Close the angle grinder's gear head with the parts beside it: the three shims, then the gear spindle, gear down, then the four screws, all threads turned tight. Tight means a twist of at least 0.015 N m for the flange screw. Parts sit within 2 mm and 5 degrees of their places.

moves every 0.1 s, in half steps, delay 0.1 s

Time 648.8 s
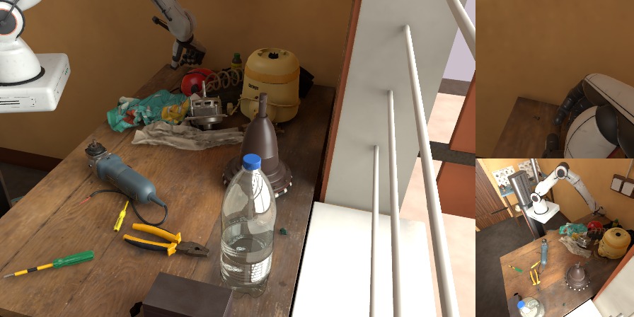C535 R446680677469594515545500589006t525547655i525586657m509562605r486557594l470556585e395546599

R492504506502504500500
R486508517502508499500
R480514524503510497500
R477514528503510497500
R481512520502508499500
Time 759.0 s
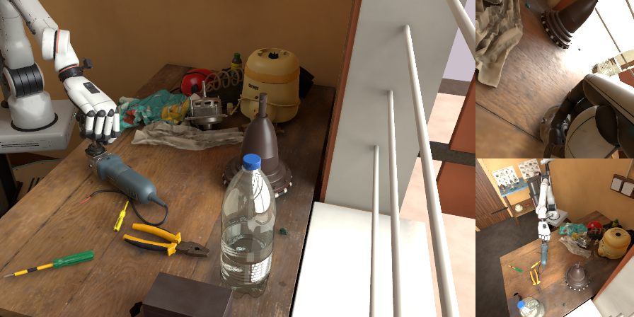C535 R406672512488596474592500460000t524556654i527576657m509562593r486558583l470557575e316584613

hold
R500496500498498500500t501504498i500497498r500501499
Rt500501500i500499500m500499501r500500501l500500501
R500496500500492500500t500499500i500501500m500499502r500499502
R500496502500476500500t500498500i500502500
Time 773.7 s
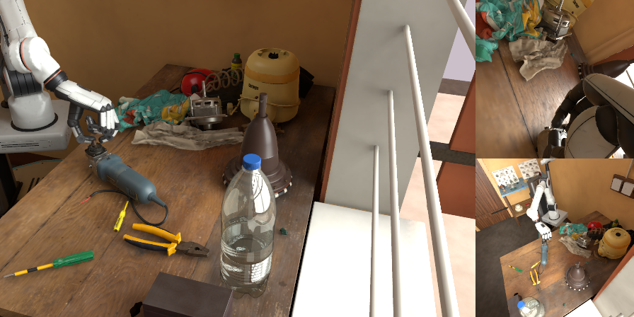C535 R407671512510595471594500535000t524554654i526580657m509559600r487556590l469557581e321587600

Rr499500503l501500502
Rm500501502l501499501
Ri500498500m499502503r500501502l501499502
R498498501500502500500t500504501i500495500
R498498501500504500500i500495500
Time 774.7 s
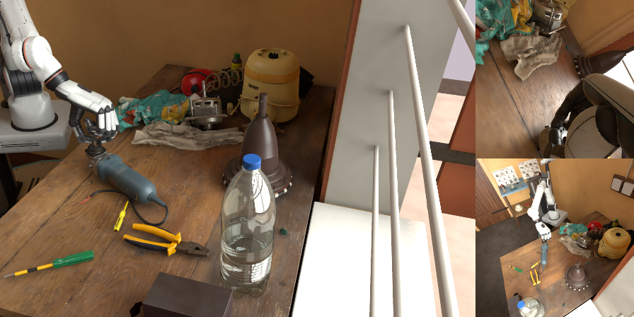C535 R406671512501596472600500504000t524556655i526577657m509562604r486557592l470556584e318585608

R501498502498548500500m500500495r500500496l501501496
R501498502496542499500t501506498i501494497m500500496r500500496l501501497
R502496500496538499500m500500496r500501496l501501497
R502496500498522500500m500500496r500501496l500501497
Rt502506497m500500496r500501496l500501497
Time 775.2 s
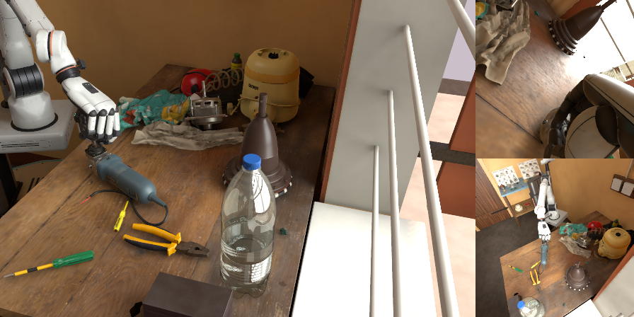C535 R406672512490596474593500464000t524556655i526576657m509562596r486557586l470557578e316584613

Rm500500496r500501496l500501497
R500496500498500500500m500501496r499501497l500501497
hold
Rm500502498r499502498l500501498
Rt502505498i501496498m500501499l500500499
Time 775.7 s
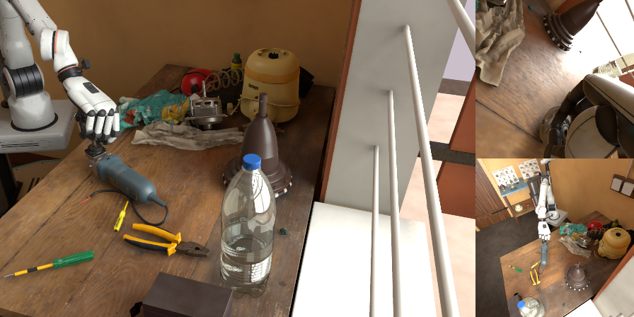C535 R406672512489596473593500463000t524556655i526576657m509564590r485559580l469560573e316584613

R500496500500498500500t500502499i500499499m500500501r501500500l501500500
R500498502500494500500t500499500i500501500m500499501r500499501l500499501
R498498501500480500500t500498500i500502500r500499501
R498498501500466500500t500498500i500502500
R498500501502458500500t500498500i500502500
R498500501502452500500t500499500i499503500m500499504r500499503l501500502
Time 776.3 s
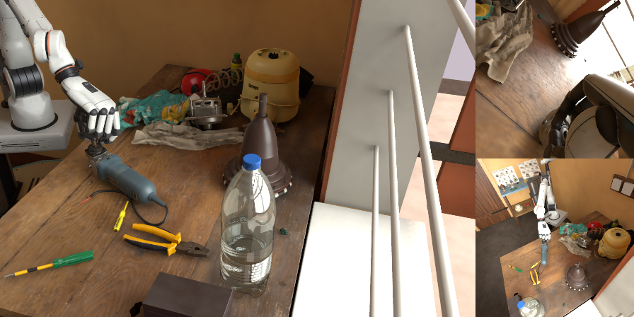C535 R406671512494596471598500481000t524554655i526578657m509563590r486559581l468559573e317584611

R498502501502448499500m500499508r500499506l501498505
R498502501502446499500m500499510r500499504l501499504
R496502501502438499500t501500500i500499499m500497506r500501506l501497505
R496500499504448499500i500499499m500499505r500501505l501498504
R498502500504474501500r500501505l501498504
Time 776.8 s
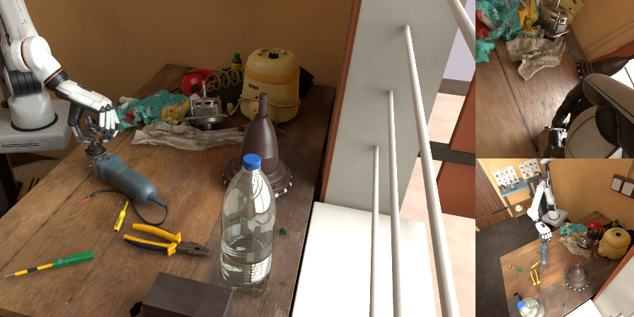C535 R407671512510595471595500532000t524553655i526581657m509560601r486558589l469556580e321587601

Rr500500503l501500503
R500500502502500500500m500501502r500499502
Rr500499502l500501502
Rm500501502
Rm499501502
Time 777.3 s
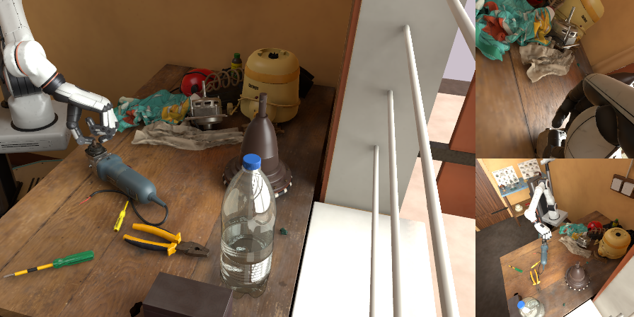C535 R407671512511596473592500538000t524553655i526581657m509561604r486557594l470555584e322587599

Rt500505500i501495500
R500500502500502500500
R500500502500516500500t500505500i501495500
R501498502500540500500t500500499i500499499m500501500
R503498503500556500500t500502498i500497498m500501498r500500498l501500498
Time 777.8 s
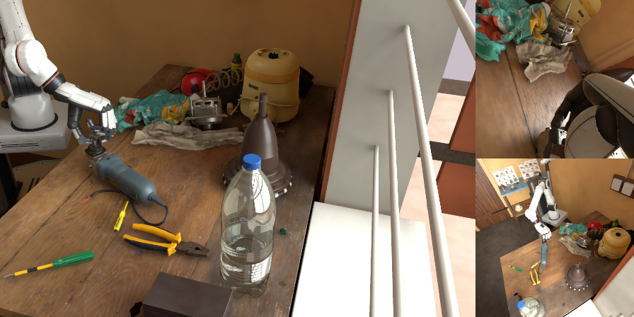C535 R406671512507596473597500524000t525556655i527578657m509561605r486557594l470556585e320586603

R501500502498556501500t501505496i501495496m500499495r500500496l501500496
R501498502496554501500m500500495r500500496
R501498502496548499500t501506497i501494497m500500495r500500496l501501496
R501498502498544500500m500500495r500500496l501501496
R501496502498540500500m500500496r500500496
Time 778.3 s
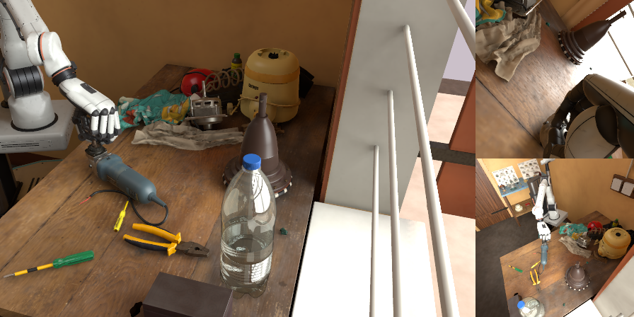C535 R406672512493596473597501475000t525556654i527577657m509562598r486557588l471557579e317584612

R501496502498530500500m500500496r500501496l500501497
Rm500500496r500501496l500501497
R501496502498502501500m500500496r499501496l500501497
Rt500505498i500495498m500501496r499501497l500501497
R500496500498500500500t500503498i500497498r499502498
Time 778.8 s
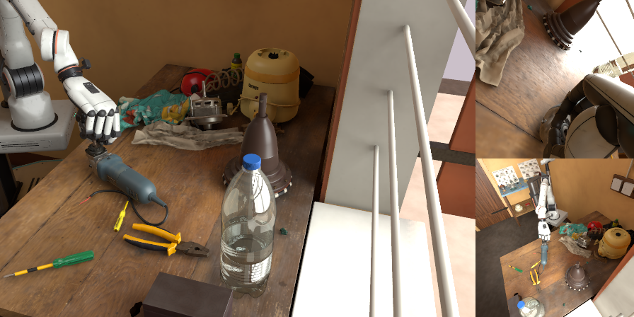C535 R406672512489596474593501462000t525556655i526577657m509562591r486558582l470558574e316584613

Rt500502499i500498499m500501501r500502500l500500501
Rm500500503r500501501
R500498502m500500503r500500502l501499502
hold
R500498502500498500500t500501500i500499500m500500499r500500499l500500499
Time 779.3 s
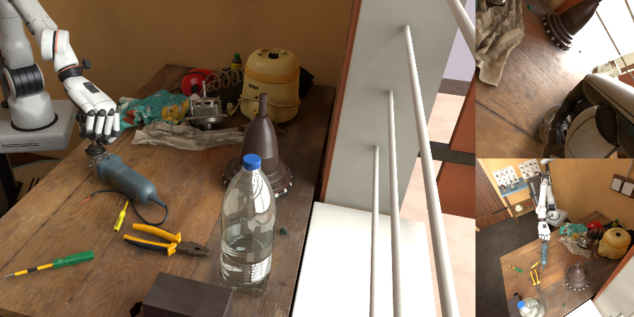C535 R406671512489596473593500462000t525555655i526577657m509562593r486559583l470558575e316584613

R500498502500494500500t500499500i500501500
R498498501500480500500t500498500
R498500501502466500500t500497500i500502500
R498500501502460500500t500498500i500503500m500500501r500500501l500500501
R498500501502454500500m500500503r500499503l500499502
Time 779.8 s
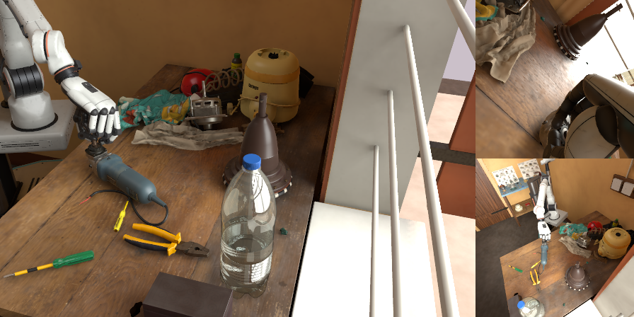C535 R406671512495596471599501484000t524553655i526579657m509562592r486559582l469558574e317584611

R498500501502450499500m500499507l500500504
R498500500502446499500m500500506r500499503l501499505
R498502501502440499500m500501506r500499503l501500504
R496502499502444499500t500501500m500502505
R498500500504468499500m500500503r500500503l500500502
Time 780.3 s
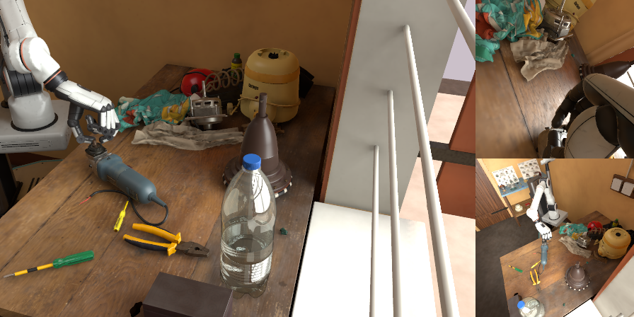C535 R407671512510595471594500535000t524553655i526581657m509563601r486557587l469557580e321586601

R500500502504490501500m500500503r500500503l500500502
R500500502r500500503l500500502
Rm500500502r500500503l501500502
Rt500504500i500496500m500499502r500500504l501498503
R500500502500502500500t500505500i500494500
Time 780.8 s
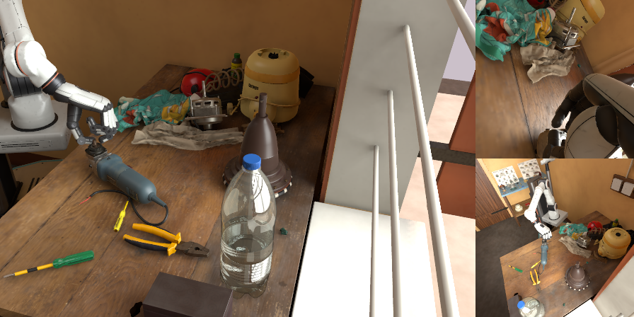C535 R407671512511596473592500539000t525554655i526580657m509562605r486557592l470556584e322587599

R500500502500512500500t500505500
R501498502500536500500t500501499i500498499
R502498500498556500500t501503497i501497497m500500497r500500497l500501497
R501500502498558500500t501505496i501495496m500499495r500500496l501501496
R501498502498554501500r500500496
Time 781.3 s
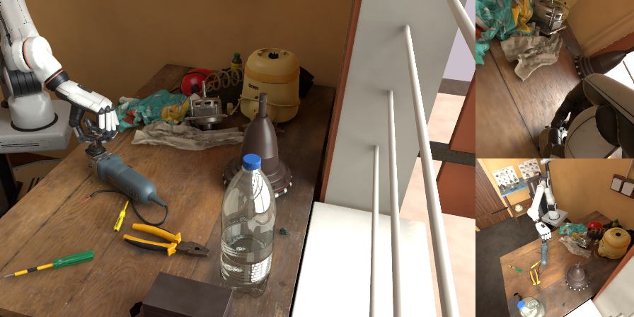C535 R406672512501596472600500504000t525556655i526578657m509561602r486557591l470556582e319585607

R501498502498550501500t500506497i501494497m500500495r500500496l501501496
R501496502496544499500m500500495r500500496
R501496502496542499500m500500496r499500496l501501497
R502496500496534499500m500500496r499501496l500501497
R502496500498518500500m500500496r500501496l500501497
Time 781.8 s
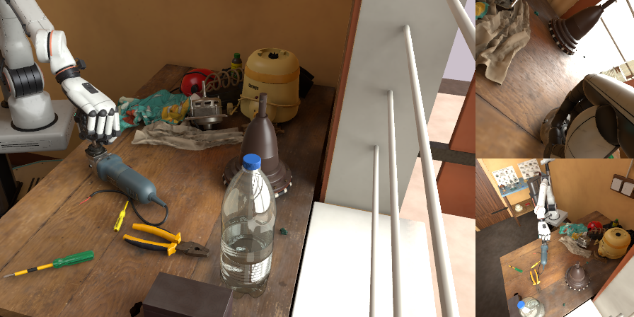C535 R406672512489596474593500464000t524557654i526577657m509561595r486557585l470558577e316584613

Rm500500496r500501496l500501497
Rm500501497r500501497l500501497
hold
Rt501503498i501497498
R502496500498498500500t500501500i500499500m500499501r500500501l500500501
R500496502500490500500t500499500i500501500
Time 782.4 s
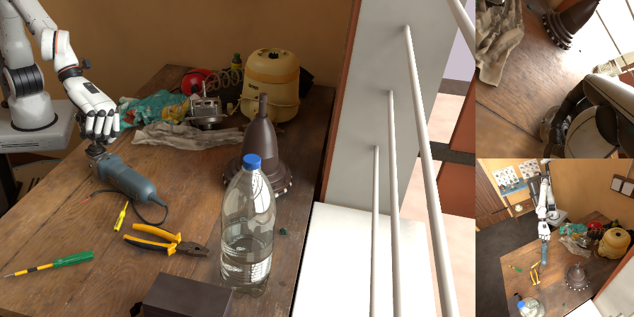C535 R406672512489596474593500462000t525556655i526577657m510562591r486559581l469559573e316584613

R498498501500474500500t500499500i500502500
R498500501500464500500t500498499i500503499
R498500501502458500500m500500504r500499503l501498503
R498500501502452500500m500500508r500497504l501498504
R498502501502448499500m499500509r500499508l500499503
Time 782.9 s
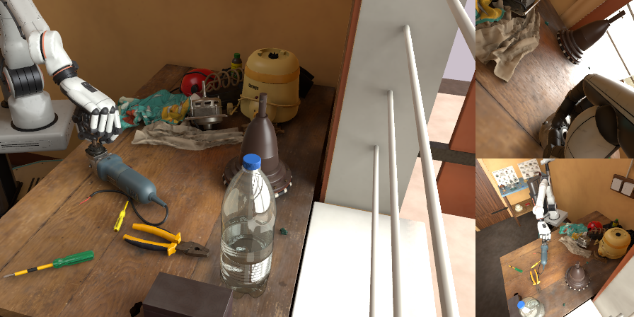C535 R406671512497595470600501491000t525554654i526580656m510561594r486557584l469558576e318585610

R498500501502444499500m499500504l501497504
R496502499504438499500m500500503r500501505l501498504
R498502500504448499500m500500503r500500503l501498504
R498502500504474501500r500500503
Rm500501503l500500502
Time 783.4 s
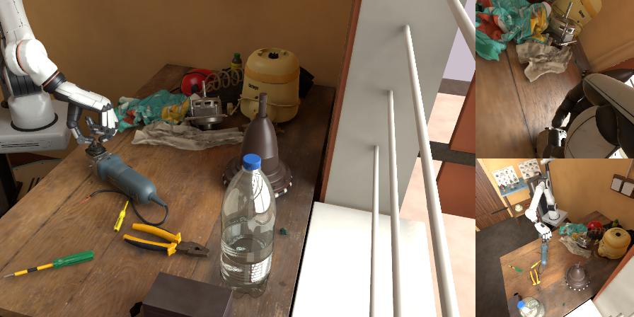C535 R407671512512595472592500539000t525554654i526581656m509560603r486557592l470554582e322587599

R500500502502500500500
Rl500501501
Rl500501501
Rt500504500i500496500
R500500502500502500500
R500500502500520500500t500504500i500495500
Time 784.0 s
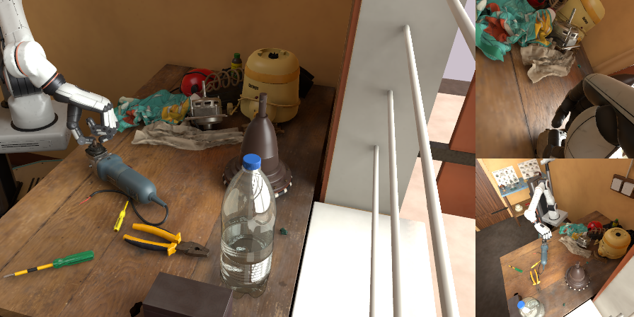C535 R407671512512596473592500540000t525556654i526579657m509561605r486557594l470555584e322587599

R501498502500546500500t500499500i500499500
R501498502498558501500t500502498i500498498m500501499r499501498l501500499
R501498502498556501500t501504497i501496497m500500495r500500496l501501496
R501498502498552500500t501506497i501495497r500500496
R501498502496548499500m500500495r500500496l501501496
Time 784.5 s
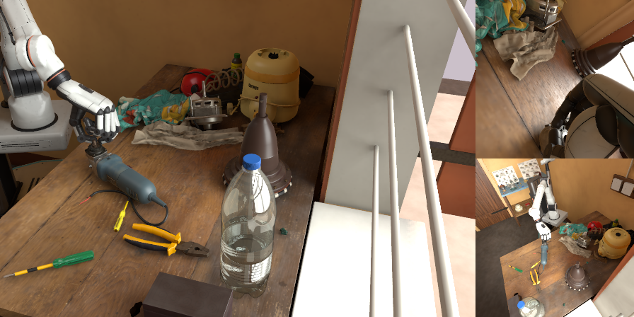C535 R406672512498596472600501497000t524556654i526578656m509562602r486557591l470556582e318585609

R501498502496544499500m500500495r500500496l501501497
R501496502498540500500i501495498r500500496l501501497
R501496502498532500500m500500496r500501496l500501497
R501496502496518499500m500500496r500501496l500500497
Rm500500496r499501496l500501497
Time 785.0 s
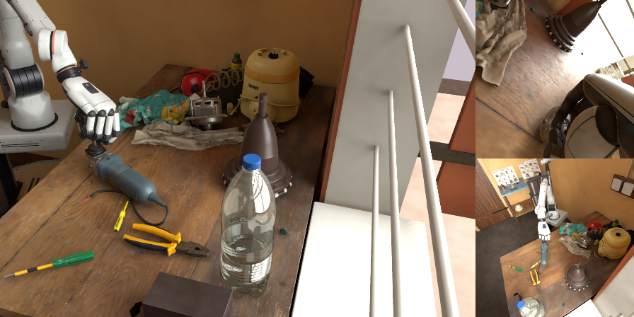C535 R406672512489596474592500462000t524556654i526578657m509562595r486558585l470558576e316584613

Rm500501496r499501497l500501497
Rt501505498r499501497
Rt500503499i500497499m500502498r500502498
Ri500498499m500501501r500502500l500500501
R502496500m500500503r500501502l501499502
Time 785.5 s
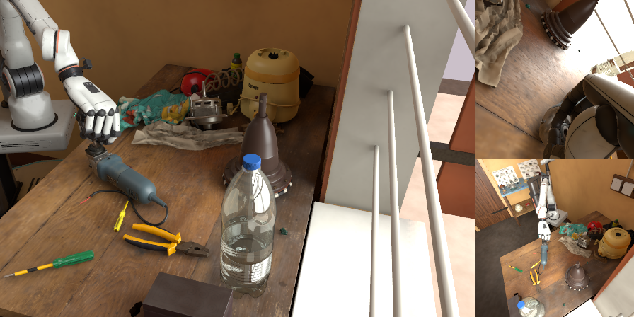C535 R406671512489596473592500461000t524556655i526577657m509564590r486559580l469559573e316584613

Rt501503498m500499504r500500503l501499502
Rl501499502
Rt501504498i500498499l500500501
Rt501505497i501497498m500500499r500501499l500500499
Rt501504498i501498499
R500498502500498500500t500502499i500499499r500500499l501500500
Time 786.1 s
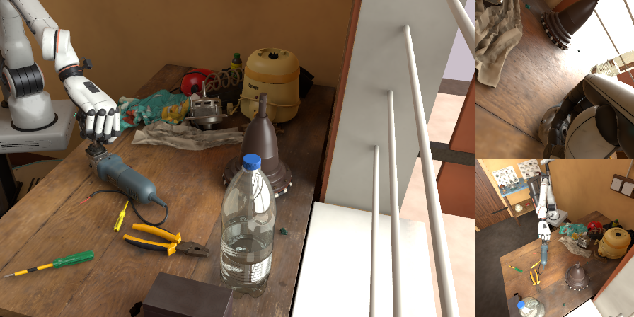C535 R406671512489596473592500461000t525555655i526577656m510563593r486560583l469558575e316584613

R500498502500494500500t500499500i499500500m500500501r500499501l500500501
R498498501502482500500t500498500i500502500
R498500501501468502500t500498500i500502500
R498500501500460500500i500502500m500500502r500500501l501500501
R498500501500456498500m500500503r500499503l501498504
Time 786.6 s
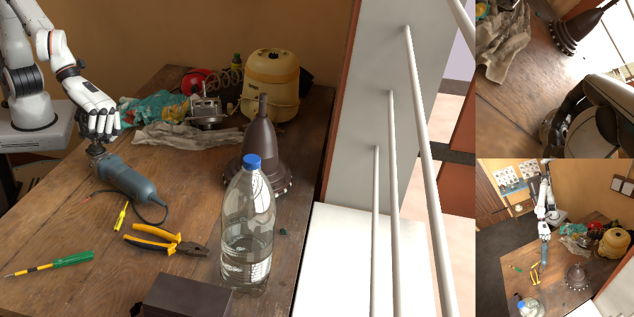C535 R407671512493596471598501478000t524553655i526579656m510563594r486559583l469558576e317584612

R496500501502452499500r499500505l501498504
R498500500502446499500i500501500m499500503r499500505l501498504
R498498500502440499500m499500503r500501504l501499503
R496500499502438500500m500500503r500500503l500500502
R496500499504458501500m500500503r500500503l500500502
